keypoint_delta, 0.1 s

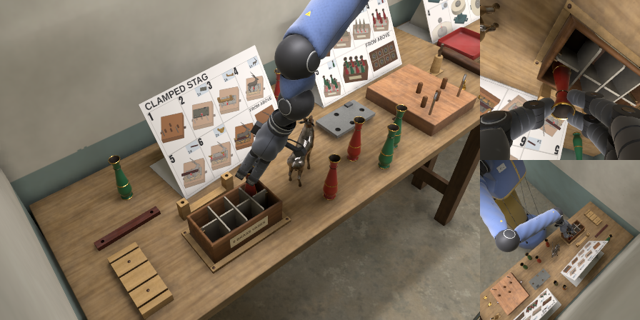R -13 791 773, -38 91 16, -40 0 -92, 15, tips 0 -18 176, 15 19 178, -15 20 178. Base. Camera 1748, -4 70 71, 100 5 0

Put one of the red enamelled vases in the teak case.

R500495500494501487506501514t500506497i500495499m500494499 B500500500
